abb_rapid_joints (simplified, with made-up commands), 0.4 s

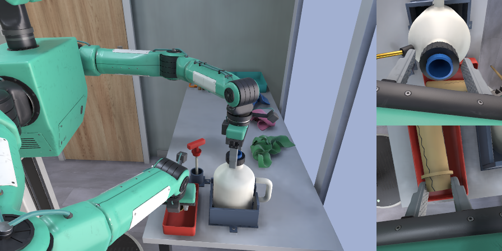R joints 86 60 -110 120 -93 47 -26, 474 -196 98, 5 44 -90, 99 -12 0, 36. L joints 87 -4 -86 59 86 -92 -139, 654 -121 215, -2 0 -100, -37 -93 0, 72. Torso joints 677. Base. Camera 506 -775 685, 1 88 -48, 100 -3 -3
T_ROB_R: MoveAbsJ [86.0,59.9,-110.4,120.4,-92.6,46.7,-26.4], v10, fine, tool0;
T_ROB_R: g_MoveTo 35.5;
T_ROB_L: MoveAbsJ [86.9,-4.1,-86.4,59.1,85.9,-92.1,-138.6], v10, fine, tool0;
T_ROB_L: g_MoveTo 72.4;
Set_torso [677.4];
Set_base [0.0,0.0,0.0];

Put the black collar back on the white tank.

T_ROB_R: MoveAbsJ [85.8,59.9,-110.5,120.3,-92.7,46.5,-26.4], v10, fine, tool0;
T_ROB_R: g_MoveTo 23.2;
T_ROB_L: MoveAbsJ [86.3,-4.0,-85.6,58.9,85.8,-92.3,-82.7], v10, fine, tool0;
Set_torso [678.7];
Set_base [0.0,0.1,0.0];
